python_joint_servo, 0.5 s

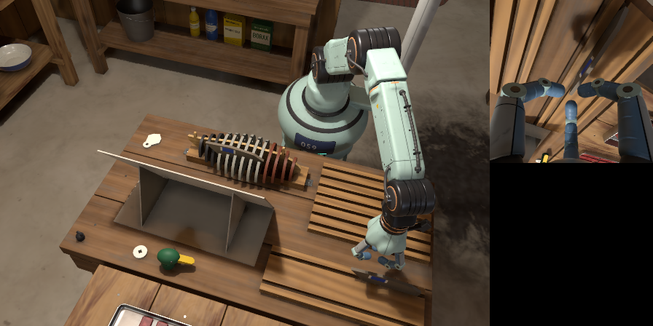R joints -22 33 71 -5 67 24, 540 212 969, 0 -1 -100, 100 -1 0, 21, tips 0 -19 133, 16 9 132, -16 9 133. Torso joints 230. Base. Camera 1077 29 1882, -61 -17 -77, -29 96 2
arm.servo_j([-0.379, 0.582, 1.242, -0.081, 1.162, 0.419])
arm.gripper.move(0.021)
arm.move_thumb(0.000, -0.019, 0.133)
arm.move_index(0.016, 0.009, 0.132)
arm.move_middle(-0.016, 0.009, 0.133)
torso.move(0.230)
base.move(0.000, 0.000, 0.000)

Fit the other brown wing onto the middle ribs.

arm.servo_j([-0.431, 0.735, 1.018, -0.084, 1.227, 0.464])
arm.move_index(0.015, 0.009, 0.133)
arm.move_middle(-0.015, 0.009, 0.133)
